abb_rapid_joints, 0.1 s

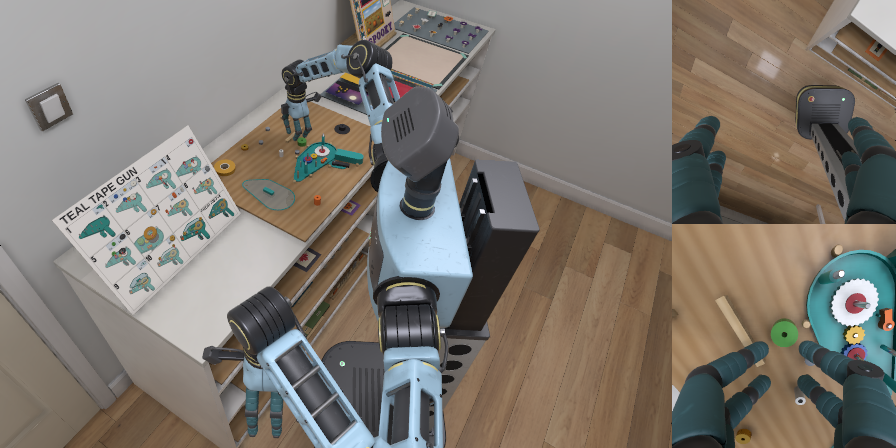R joints -23 119 -28 72 -40 57 19, 346 -653 67, 0 0 -100, -58 82 0, 26, tips 18 -21 131, 19 21 131, -19 21 131, -19 -21 131. L joints 169 85 -131 127 -62 115 -44, 302 329 297, 0 0 -100, 0 -100 0, 112, tips 19 66 131, 19 -66 131, -19 -66 131, -19 66 131. Torso joints 648. Base. Camera 227 640 1064, -2 -66 -75, -100 -3 6
T_ROB_R: MoveAbsJ [-22.8,118.6,-27.9,71.7,-39.6,57.0,19.1], vmax, fine, tool0;
T_ROB_R: g_MoveTo 26.4;
T_ROB_R: Set_thumb [18.2,-21.4,131.0];
T_ROB_R: Set_index [18.6,21.2,131.0];
T_ROB_R: Set_middle [-18.6,20.9,131.2];
T_ROB_R: Set_ring [-18.6,-21.2,131.3];
T_ROB_L: MoveAbsJ [168.5,85.1,-131.4,127.3,-61.5,115.3,-43.5], vmax, fine, tool0;
T_ROB_L: g_MoveTo 111.7;
T_ROB_L: Set_thumb [18.6,66.1,131.0];
T_ROB_L: Set_index [18.6,-66.1,131.1];
T_ROB_L: Set_middle [-18.6,-66.1,131.0];
T_ROB_L: Set_ring [-18.6,66.1,131.0];
Set_torso [647.7];
Set_base [0.0,0.0,0.0];

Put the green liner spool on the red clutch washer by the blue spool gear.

T_ROB_R: MoveAbsJ [-26.0,116.9,-25.7,71.0,-40.4,55.4,19.4], vmax, fine, tool0;
T_ROB_R: g_MoveTo 26.6;
T_ROB_R: Set_thumb [18.6,-22.1,130.9];
T_ROB_R: Set_index [18.6,21.3,131.0];
T_ROB_R: Set_middle [-18.6,21.0,131.1];
T_ROB_R: Set_ring [-18.6,-21.3,131.3];
Set_base [0.0,-0.1,0.0];
